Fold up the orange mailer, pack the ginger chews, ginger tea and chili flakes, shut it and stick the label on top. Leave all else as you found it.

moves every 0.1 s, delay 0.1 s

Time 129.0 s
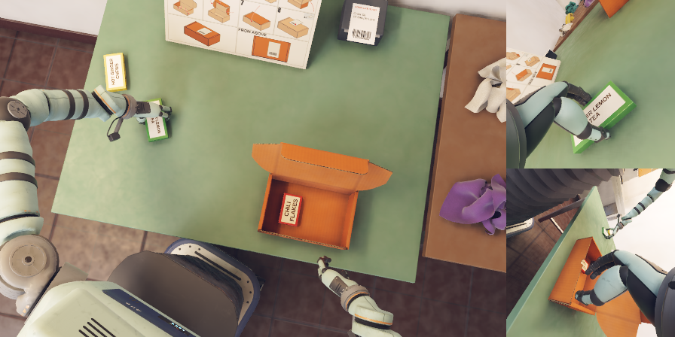C579 R549811244523589539413500550034t513516604i518562606m504563605e574715173 L427843345500600500403500475052t513494605i517430606m503429605e375740314

hold
L500475500
L500451499
L500442497500502500500
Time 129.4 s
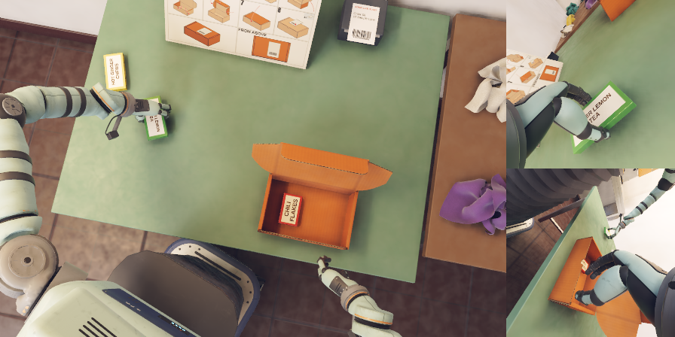C579 R549811244523589539413500550034t513516604i518562606m504563605e574715173 L428837346500600500403500476052t513494605i517430605m503430605e374736314

L501445493500504500500
L505456479500505500500
L509470463499505500500
L511484452499505500500
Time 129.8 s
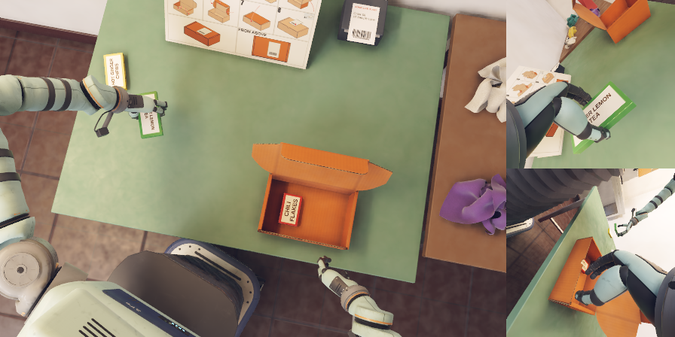C579 R549811244523589539413500550034t513516604i518562606m504563605e574715173 L429816339500600501402500481052t513494605i517430605m503430605e371715313

L513494447499505500500
L514498445499505500500
L514498446499505500500
L516498447499505500500e504510503
